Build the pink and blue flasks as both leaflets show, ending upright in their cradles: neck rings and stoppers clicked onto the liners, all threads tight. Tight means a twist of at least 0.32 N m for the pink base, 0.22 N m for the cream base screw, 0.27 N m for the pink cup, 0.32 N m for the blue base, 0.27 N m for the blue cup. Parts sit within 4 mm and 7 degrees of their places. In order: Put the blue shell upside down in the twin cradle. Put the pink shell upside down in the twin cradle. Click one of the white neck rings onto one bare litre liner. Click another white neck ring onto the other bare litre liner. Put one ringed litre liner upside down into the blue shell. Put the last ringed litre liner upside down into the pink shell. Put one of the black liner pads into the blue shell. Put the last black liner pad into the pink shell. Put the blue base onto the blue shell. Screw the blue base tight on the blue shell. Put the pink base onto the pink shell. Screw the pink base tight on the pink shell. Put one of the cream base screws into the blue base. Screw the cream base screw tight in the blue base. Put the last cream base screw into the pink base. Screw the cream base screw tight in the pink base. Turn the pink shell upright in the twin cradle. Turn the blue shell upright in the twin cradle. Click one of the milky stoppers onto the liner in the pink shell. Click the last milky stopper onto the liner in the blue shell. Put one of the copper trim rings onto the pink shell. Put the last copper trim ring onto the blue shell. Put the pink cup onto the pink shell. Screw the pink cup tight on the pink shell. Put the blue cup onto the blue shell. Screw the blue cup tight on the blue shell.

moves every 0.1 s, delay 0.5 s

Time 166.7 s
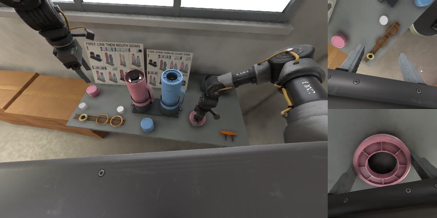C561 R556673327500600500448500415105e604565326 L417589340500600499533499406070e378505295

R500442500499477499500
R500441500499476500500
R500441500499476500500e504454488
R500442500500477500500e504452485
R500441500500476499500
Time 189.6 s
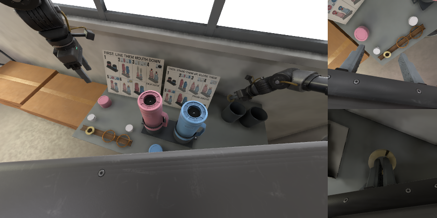C561 R612658358474592530592513538005e645558288 L417589340500600500533500405070e378505295

R463477483512457497500e493486513
R464479487514458498500e492486515
R463480491515459498500e490487518
R459481495518458499500e485488522
R457481498521457499500
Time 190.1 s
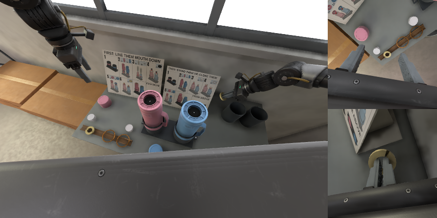C561 R590642350454586522532493594005e647552285 L417588340500600500533500405070e378504295

R456480500523455499500
R457481501523456499500
R456481501523455499500
R458482501523455499500e471481528
R459481501523455498500e469478527
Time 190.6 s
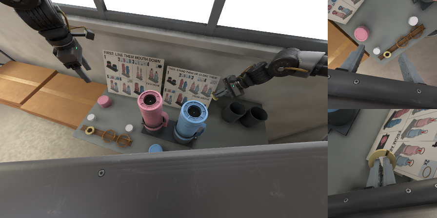C561 R571631344448585507460468586005e642546293 L417589340500600500533500405070e378505295

R460481502523456498500e467476525
R460481502523456498500
R461481503523456497500
R463480504523455496500
R463479505522454496500
